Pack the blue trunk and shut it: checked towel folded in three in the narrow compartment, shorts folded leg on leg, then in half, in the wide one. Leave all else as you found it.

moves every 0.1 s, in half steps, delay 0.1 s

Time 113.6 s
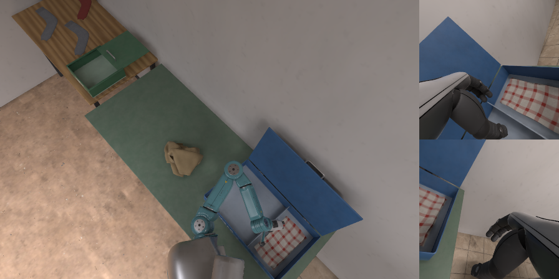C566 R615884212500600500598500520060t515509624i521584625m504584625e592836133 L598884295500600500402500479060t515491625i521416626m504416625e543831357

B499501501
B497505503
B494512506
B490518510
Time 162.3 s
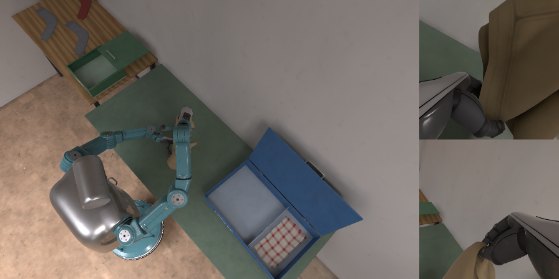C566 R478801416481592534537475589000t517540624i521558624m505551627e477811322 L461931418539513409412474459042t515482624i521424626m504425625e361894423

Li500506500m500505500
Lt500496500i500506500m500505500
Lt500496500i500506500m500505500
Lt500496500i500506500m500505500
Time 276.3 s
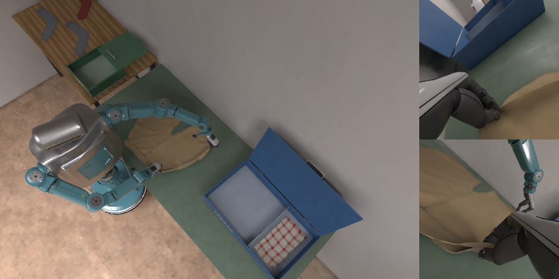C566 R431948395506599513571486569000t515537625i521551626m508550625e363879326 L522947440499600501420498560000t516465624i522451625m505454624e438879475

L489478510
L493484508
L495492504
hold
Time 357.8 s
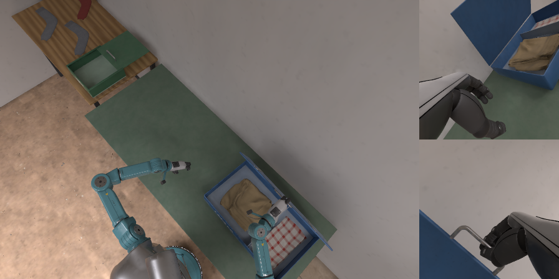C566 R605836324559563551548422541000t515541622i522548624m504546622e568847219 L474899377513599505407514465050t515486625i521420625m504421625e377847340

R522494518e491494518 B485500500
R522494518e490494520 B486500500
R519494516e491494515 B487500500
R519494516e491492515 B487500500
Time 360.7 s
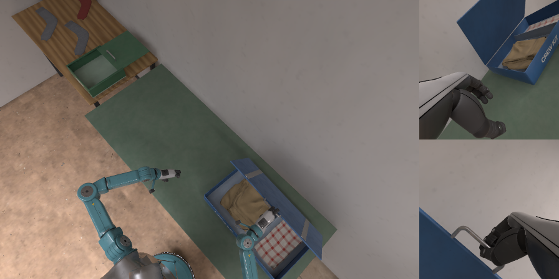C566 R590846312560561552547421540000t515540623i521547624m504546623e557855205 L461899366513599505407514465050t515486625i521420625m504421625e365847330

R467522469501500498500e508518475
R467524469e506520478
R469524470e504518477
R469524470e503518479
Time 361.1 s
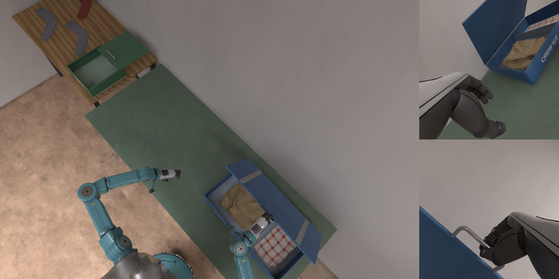C566 R584853306561560552546420539000t515540624i521547624m504546622e558860200 L461899366513599505407514465050t515486625i521420625m504421625e365847330

R469526470501500498500e503518479
R469528470e502520480
R471528471e500520481
R471528471e500520481
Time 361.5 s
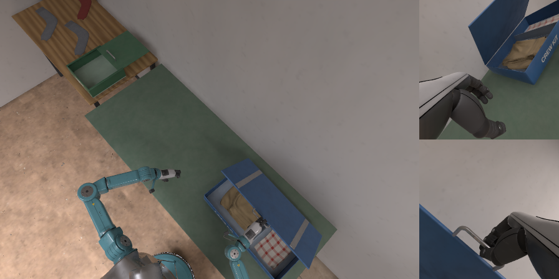C566 R578860301561559553545419538000t515540624i521547624m504546622e559865196 L461899366513599505407514465050t515486625i521420625m504421625e365847330

R470528473501500498500e499520483
R471530474e499520483
R472530472e499520483
R472532472e499522483
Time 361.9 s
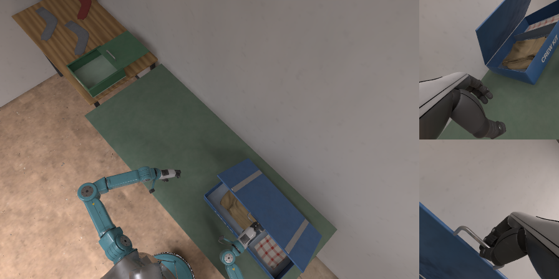C566 R573868297562558553544419538000t515540624i521547624m504546622e558870192 L461899366513599505407514465050t515486625i521420625m504421625e365847330

R473532475e496522484
R473532475501500498500e495520485
R473534475e495520485
R473536475e495522485
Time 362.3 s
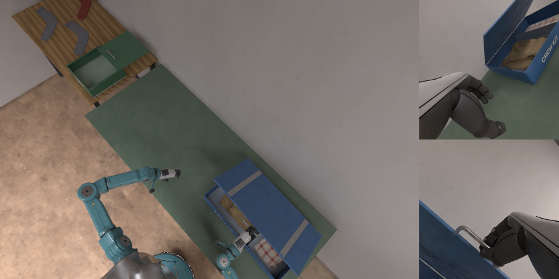C566 R568876293562558553544418537000t515540624i521547624m504546622e557875189 L461899367513599505407514465050t515486625i521420625m504421625e365847330

R473536475e493522484
R475536476501500498500e493522484
R477536477e492522486
R477538477e492522486
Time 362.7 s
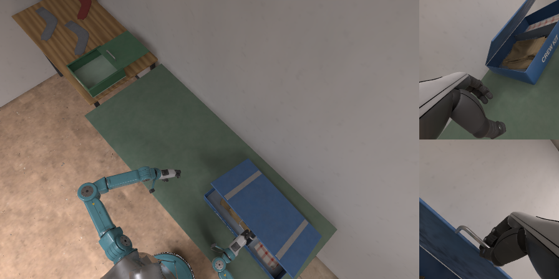C566 R564885289563557554543418537000t515540624i521547624m504546622e555880187 L461899367513599505407514465050t515486625i521420625m504421625e365847330

R477538479e491522488
R477542479500500500500e491522488
R477542479e490522489
R479542481501498498500e488522488
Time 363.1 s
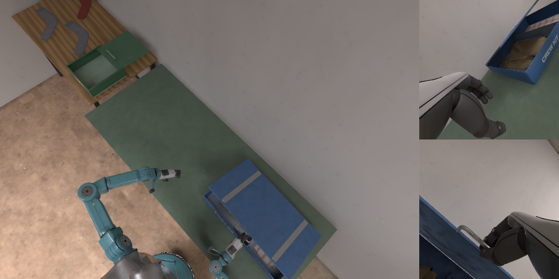C566 R561895286563556554543417536000t515540624i521547624m504546622e553885185 L461899367513599505407514465050t515486625i521420625m504421625e365847330

R478544482e487520490
R480542483e488520493
R481538484e490518494
R484530488t503526488i497479488e491514495
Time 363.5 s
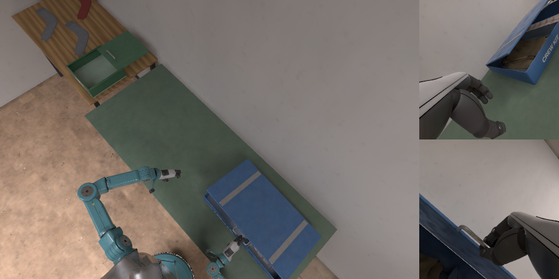C566 R559904284563555555542416535000t515540624i521547624m504546622e550889183 L461899366513599505407514465050t515486625i521420625m504421625e365848330

R486520489500500500500e492510498
R487510490
hold
hold
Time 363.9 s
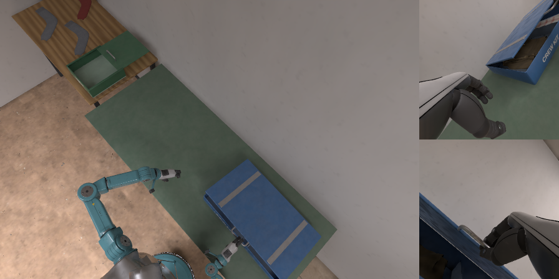C566 R558908283564555555542416535000t515540624i521547624m504546622e549890183 L461899366513599505407514465050t515486625i521420625m504421625e365847330

R491506492
R491514492
R491522492
R491528495498498499500
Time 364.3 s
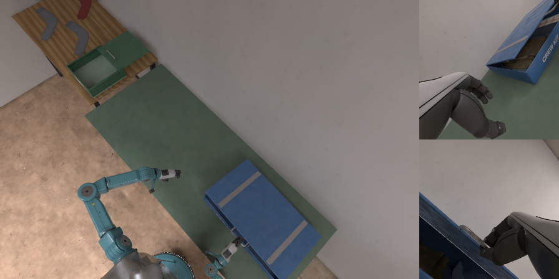C566 R558911283563555555542416535000t515540624i521547624m504546622e548891183 L461899366513599505407514465050t515486625i521420625m504421625e365847330

R491532495
R492534493t504527488i498483492
R492534493500500500500e492512502
R491534492t503526488i498482490e491510504
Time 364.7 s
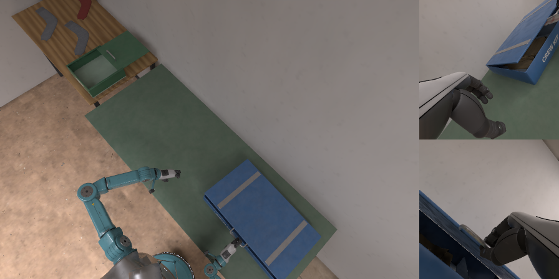C566 R557918282564554555541416535000t515541624i521548625m504545622e546894183 L461899366513599505407514465050t515486625i521420625m504421625e365847330

R492534493498500499500i498480489m501495497e491512504
R492534493498500499500m501495498e489512503
R494534494
R493534496
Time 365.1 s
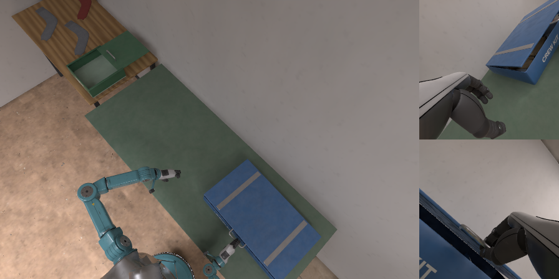C566 R556924282564553555541415534000t515540624i521547624m506545623e544896183 L461899366513599505407514465050t515486625i521420625m504421625e365847330

R493534496
R493530496
R493524496
R493518496
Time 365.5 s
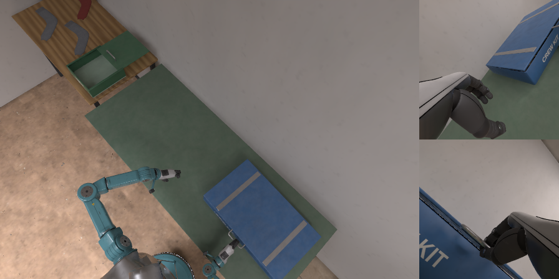C566 R556930282564553555541415534000t515540624i521547624m506545623e542899184 L461899366513599505407514465050t515486625i521420625m504421625e365847330

hold
hold
hold
R495506497500500500500
R497508498i498480490
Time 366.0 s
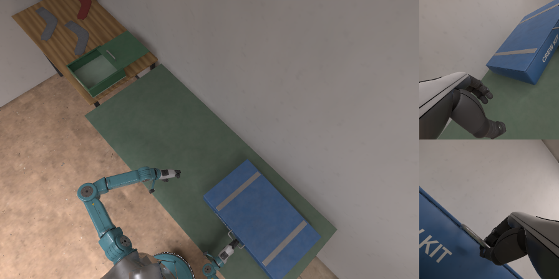C566 R556931282564553555541415534000t515540624i521547624m506545623e542899184 L461899366513599505407514465050t515486625i521420625m504421625e365847330

Rt504529486i498481490
R495506497
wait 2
R498504499t502515494i499490495m499497498
R498500499t500499500i500499500m500499500
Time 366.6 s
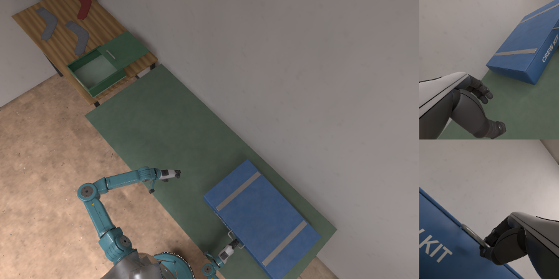C566 R556931282565552556541415533000t515541624i521548625m506545623e542899184 L461899366513599505407514465050t515486625i521420625m504421625e365847330

R499500497i500501500m500501500
R498500499t500499500i499501500m501502500
Rt500499500i500502500m501503500
Rt500495500i500508500m501508501
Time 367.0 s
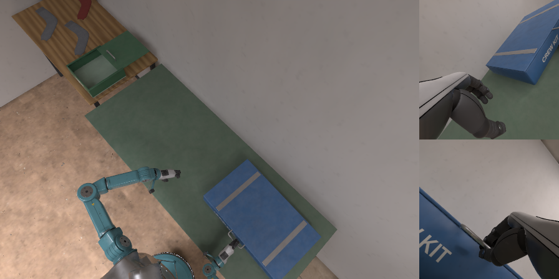C566 R556931282564553555540415534000t515538624i521550625m506546623e542899184 L461899366513599505407514465050t515486625i521420625m504421625e365847330

Rt500490500i500508499m500515502
Rt500485500i500518500m500520502
Rt500488500i500516500m499517501
Rt500494500i500512501m498510501
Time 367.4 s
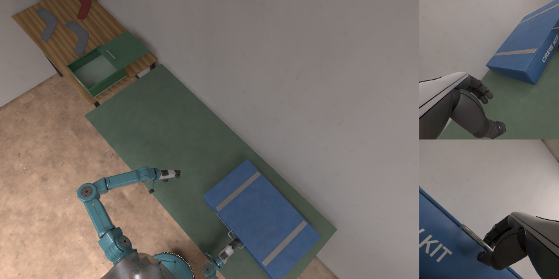C566 R556931282564553555541415534020t515527624i522562625m506563625e542899184 L461899366513599505407514465050t515486625i521420625m504421625e365847330

hold
hold
Rm499501500
hold
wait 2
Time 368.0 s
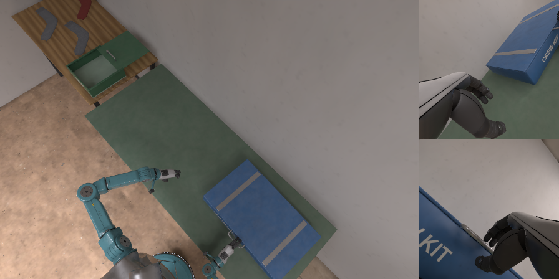C566 R556931282564553555541415534031t515523624i521570625m504570625e542899184 L461899366513599505407514465050t515486625i521420625m504421625e365847330

R492494493
R483488485
R475480476e507494484
R469474470e509494482
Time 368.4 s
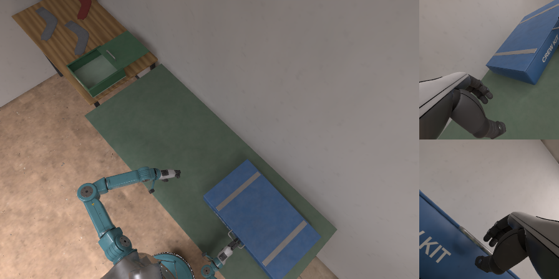C566 R553929279564553555541415534032t515523624i521570625m504570625e542899182 L461899366513599505407514465050t515486625i521420625m504421625e365847330

R469470470
R468468472
R469464474496500502500
R470462475494500506500
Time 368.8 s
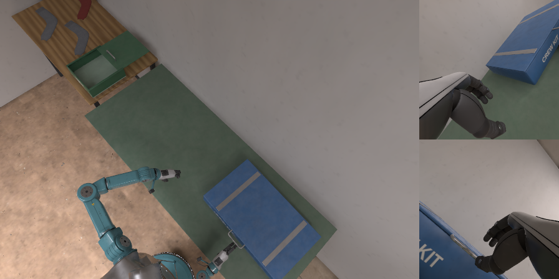C566 R546922273564554555541416535032t515523624i521570625m504570625e543898178 L461899366513599505407514465050t515486625i521420625m504421625e365847330

R475460476492500509500
R476458478491500511500e512486491
R477456479487500513500e513484498
R476456481485500517500e512486503
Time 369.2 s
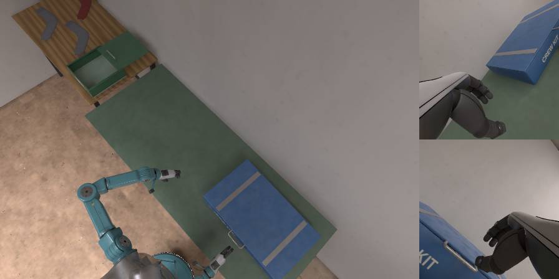C566 R540913268559563551548423541032t515523624i521570625m504570625e545896176 L461899366513599505408514465050t515486625i521420625m504421625e365847330

R480456483485500517500
R483458485486500515500
R488468488487500513500
R492478493491500511500
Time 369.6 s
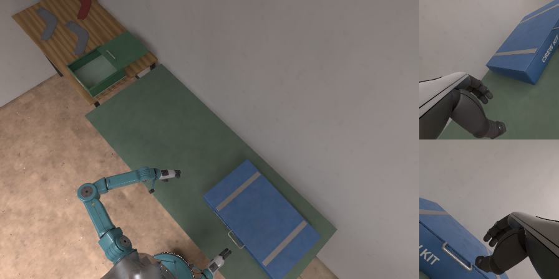C566 R536905264550575544557433549032t515523624i521570625m504570625e547893177 L461899366513599505407514465050t515486625i521420625m504421625e365847330

R497488498
hold
hold
R500500500
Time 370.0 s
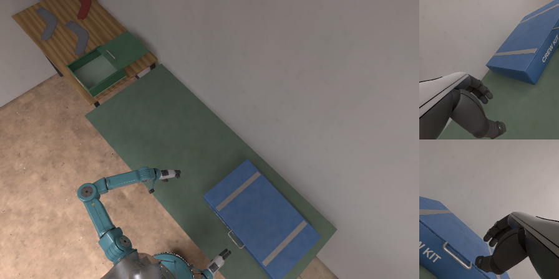C566 R535904264549576542558436550032t515523624i521570625m504570625e548893178 L461899366513599505407514465050t515486625i521420625m504421625e365847330

hold
hold
hold
hold
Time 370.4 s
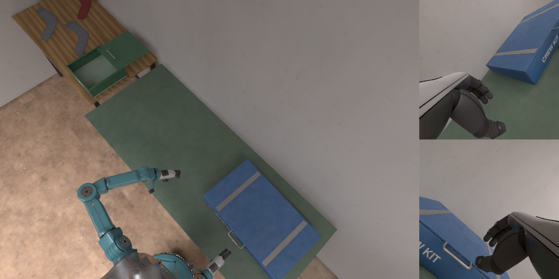C566 R535904264549576542558436550032t515523624i521570625m504570625e547893178 L461899366513599505407514465050t515486625i521420625m504421625e365847330

hold
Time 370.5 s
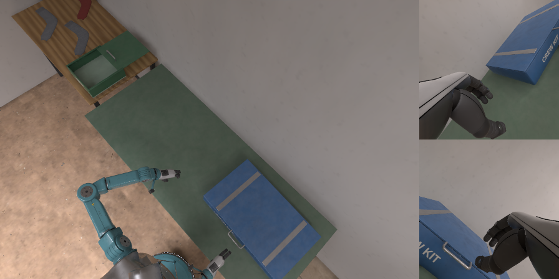C566 R535904264549576542558436550032t515523624i521570625m504570625e547893178 L461899366513599505407514465050t515486625i521420625m504421625e365847330

hold
hold
hold
hold
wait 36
done
